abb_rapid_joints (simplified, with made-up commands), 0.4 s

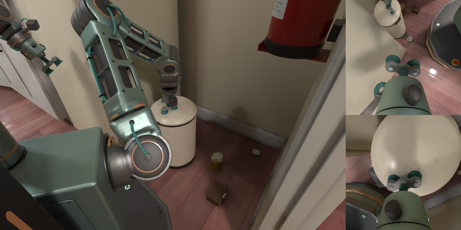R joints 136 -14 -46 123 -46 -16 154, 455 -367 341, 14 3 -99, 27 -96 1, 0. L joints 145 23 65 99 36 -54 66, 460 10 599, -4 -50 -87, -78 56 -29, 40. Torso joints 20. Camera -238 -254 869, 77 -14 -62, -23 -97 -5
T_ROB_R: MoveAbsJ [136.5,-14.0,-46.5,122.9,-46.3,-15.9,154.1], v10, fine, tool0;
T_ROB_R: g_MoveTo 0.0;
T_ROB_L: MoveAbsJ [145.4,23.3,65.1,99.2,35.7,-53.7,66.4], v10, fine, tool0;
T_ROB_L: g_MoveTo 40.0;
Set_torso [19.6];

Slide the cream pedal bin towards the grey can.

T_ROB_R: MoveAbsJ [136.7,-13.2,-46.2,123.0,-46.9,-16.2,154.0], v10, fine, tool0;
T_ROB_R: g_MoveTo 40.0;
T_ROB_L: MoveAbsJ [145.4,23.3,65.1,99.3,35.7,-53.7,66.4], v10, fine, tool0;
